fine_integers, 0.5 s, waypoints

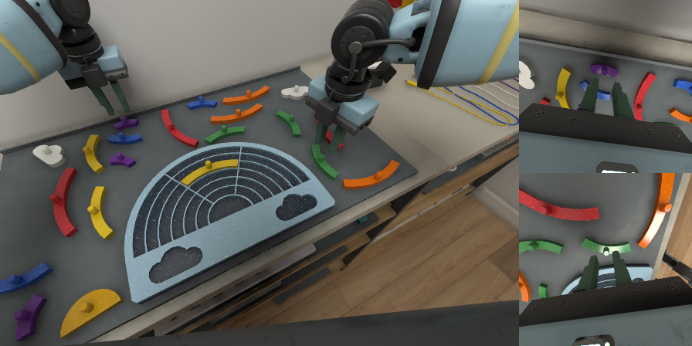R 526 -173 74, 1 0 -100, -82 -57 -1, 24. L 682 285 74, 0 -1 -100, 32 -95 1, 24. Base. Head -5 53. Camera 196 -6 421, 60 -5 -79, -9 -100 0
52631,-17277,7381,-27817,14484,-92,2434,68221,28510,7439,30899,5099,-6,2403,0,0,0,-855,9186

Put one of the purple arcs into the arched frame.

52618,-17287,7386,-27813,14484,-87,2434,68873,29153,7439,30954,4894,71,2403,-1,-25,1,-850,9185
